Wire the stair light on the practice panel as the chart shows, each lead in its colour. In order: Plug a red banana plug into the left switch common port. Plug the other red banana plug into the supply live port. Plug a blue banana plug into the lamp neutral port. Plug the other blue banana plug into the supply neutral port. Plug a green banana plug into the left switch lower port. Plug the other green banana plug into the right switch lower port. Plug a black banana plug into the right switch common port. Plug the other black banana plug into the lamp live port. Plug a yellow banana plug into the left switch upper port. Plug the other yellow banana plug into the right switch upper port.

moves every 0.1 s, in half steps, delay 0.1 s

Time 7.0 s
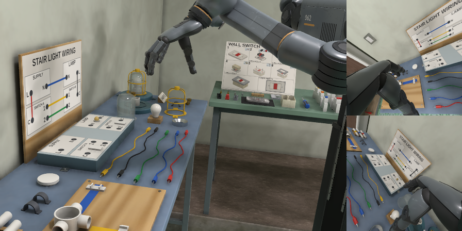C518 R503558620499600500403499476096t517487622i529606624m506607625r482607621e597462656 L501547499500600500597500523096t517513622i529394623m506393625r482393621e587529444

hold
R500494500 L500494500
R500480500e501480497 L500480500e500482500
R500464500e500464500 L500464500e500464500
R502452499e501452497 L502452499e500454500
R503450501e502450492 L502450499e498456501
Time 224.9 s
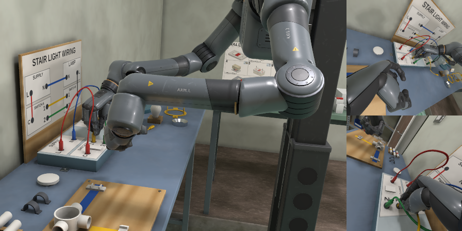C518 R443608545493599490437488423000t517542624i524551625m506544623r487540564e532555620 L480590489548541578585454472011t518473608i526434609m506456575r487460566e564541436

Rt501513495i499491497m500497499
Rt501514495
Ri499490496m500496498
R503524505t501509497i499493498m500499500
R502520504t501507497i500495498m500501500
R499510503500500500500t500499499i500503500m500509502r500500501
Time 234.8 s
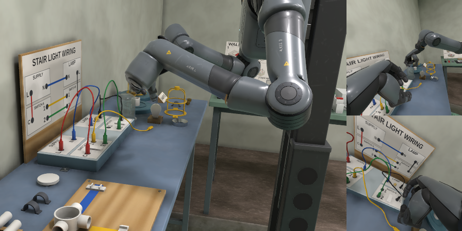C518 R476583597495599491406498534009t517528607i525563609m506544575r487540567e576563634 L487571532524578557551540424026t517475623i525432624m506431625r487459567e564550444

R528552557497536495500e547496495 L510478544503518530500
R529554555499534494500 L509480543502518529500
R526556552500532496500 L509482538503516526500
R518560538499524498500 L505488527501512520500
R513566525499516498500 L504492516500508513500
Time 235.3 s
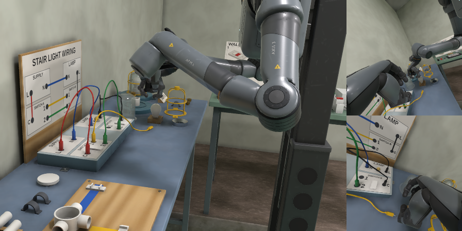C518 R484598612495599490421502561010t517528607i526564609m506544575r487540567e589563632 L489566543511582556525553419027t517475623i525432624m506431625r487459567e560553447

R508574511 L501496506501504506500
R502576504e504502495
R499570498500502500500e499502498 L500500500
R499558498
R500538500
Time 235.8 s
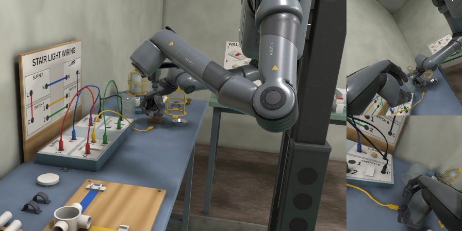C518 R485617614496599490425503566010t517528607i526564609m506544575r487540567e592563630 L489565544509582556521554418027t517475623i525432624m506431625r487459567e558553448

R500520500
hold
hold
hold
R502508499
R502518499503502501500
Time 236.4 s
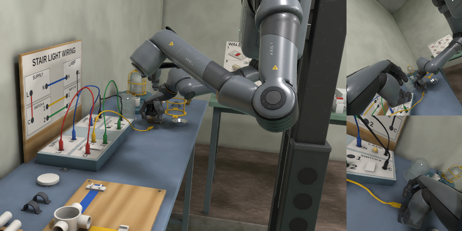C518 R485621614496599490425503566010t517528607i526564609m506544575r487540567e592563629 L489565544509582556521554418027t517475623i525432624m506431625r487459567e559553448

R502526499
R502528499500502500500
R500526500500502500500
R500522500
R500516500
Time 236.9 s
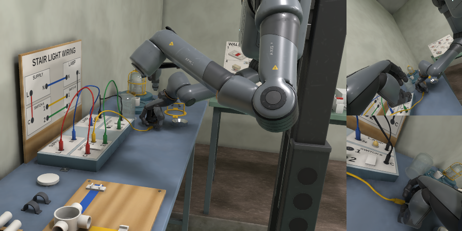C518 R485627614495599491426503567010t517528607i526564609m506544575r487540567e592564627 L489565544509582556521554418027t517475623i525432624m506431625r487459567e559553448

R500512500
Ri500501501
hold
Rt500500501i500501501
hold
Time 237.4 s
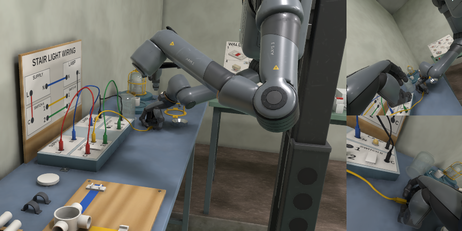C518 R485629614494599491426502567009t517528607i526564608m506544575r487540567e591564627 L489565544509582556521554418027t517475623i525432624m506431625r487459567e559553448

Rt500502501i500499501
Rt500504501i500496501
hold
Ri500496501
Ri500496501
Rt500502500i500496500
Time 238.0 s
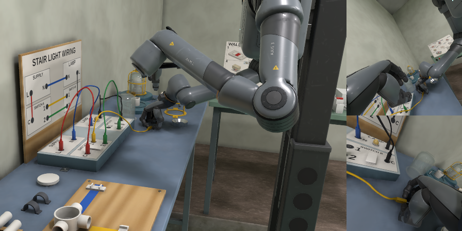C518 R485629614494599491426502567004t517531607i525560608m506544575r487540567e591564627 L489565544509582557521554418027t517475623i525432624m506431625r487459567e559553448

Rt500497500i500496500
Rt500499500i500500501
Rt500503499i500498499m500500499r500500499
Rt501506498i500497498m500500497r500500497
Rt501508498i500495498
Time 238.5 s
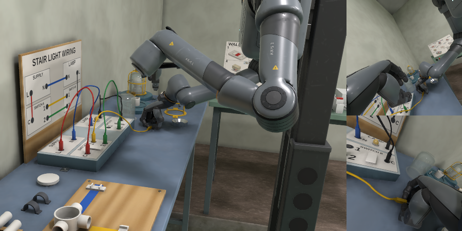C518 R485629614494599491426502567003t517531606i525556607m506544574r487540566e591564627 L489565544509582556521554418027t517475623i525432624m506431625r487459567e559553448

Rt501506499m500500497r500500497
Rt501506499i500495499m500500497r500500497
R504504503i500494498m500500497r500500497
R504500503
R501494502t501504499i500496499m500500497r500500497
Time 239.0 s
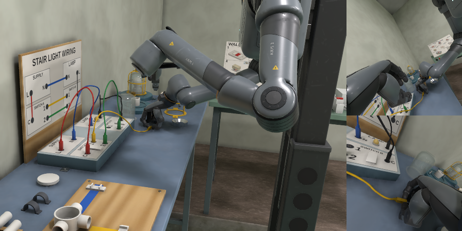C518 R485629614495599491426502567000t517533607i525556608m506544569r487540561e591564627 L489565544509582556521554418027t517475623i525432624m506431625r487459567e559553448

R501484502t501503500i500498500m500500497r500501498
R501470502
R502460499t501504499i500496499m500500501r500501501e504496512
R503454496496498500500
R502450495490496498500i500495498
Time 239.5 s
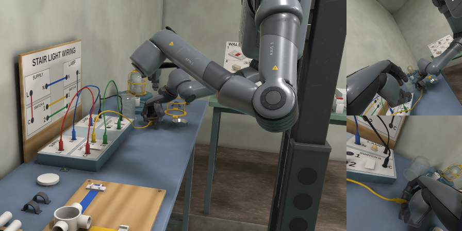C518 R486622614495599491426503567001t517533608i525556609m506544567r487542560e592564628 L489565544509582556521554418027t517475623i525432624m506431625r487459567e558553448

R503458489483494498500t501505498r500500501
R504466482475490500500
R505472479470488500500
R507476478468488499500t501506498i500495497
R506476477465488498500
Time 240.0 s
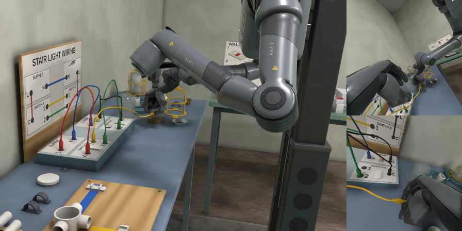C518 R487612609497595470421516559000t517534608i525555609m506544568r487542561e595562631 L489565544509582556521554418027t517475623i525432624m506431625r487459567e558553448

R504476478465488498500t501507497i500494496m500500498r500500498
R504476478466488500500
R506478477466486500500t501508497i499492496m500500497r500501497e503484528
R507476476465486498500
R506476477467488497500 L500500504
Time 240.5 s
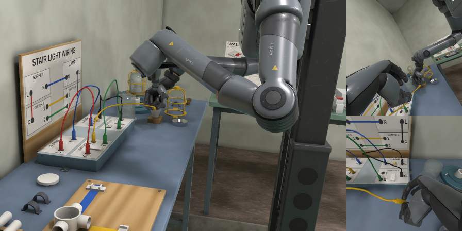C518 R488605602503581441415533540000t517534608i525555609m506544565r487542558e597558637 L489565544509582556521554418027t517475623i525432624m506431625r487459567e558553448

R505478475468488499500 L502502521
R505480475466488500500 L506506540
R506478477465488498500t502508496i499492494m500501499r500500499 L513510566
R506478477465488498500 L515510587
R504480478468488499500 L516510594
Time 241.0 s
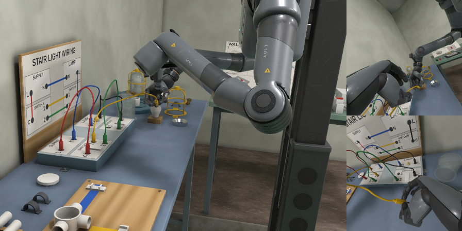C518 R490598594512558420412543518000t516534608i525555609m506545564r486543557e596556642 L491567555510582556521554418027t517475623i525432624m506431625r487459567e556555451

R502482478470488500500 L515510587
R502486483477492499500 L510508565e489524542
R503490489486496499500 L506504540
R503494494493498499500 L505502518
hold
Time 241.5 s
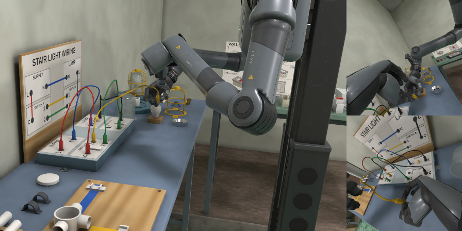C518 R491593589518540410411546502000t516534608i525555609m506545564r486543557e594556642 L494569573510582556521554418027t517475623i525432624m506431625r487459567e550561462

hold
hold
hold
hold
L501510506498498501500
L503520514497498504500
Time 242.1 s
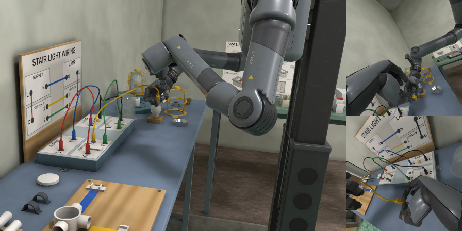C518 R491593589519540410411546502000t516534608i525555609m506545564r486543557e594556642 L494569573509582557521554418027t517475623i525432624m506431625r487459567e550562462

L503536526496496505500
L502546533496496505500
L500548534496496505500
L497542529
L493536522
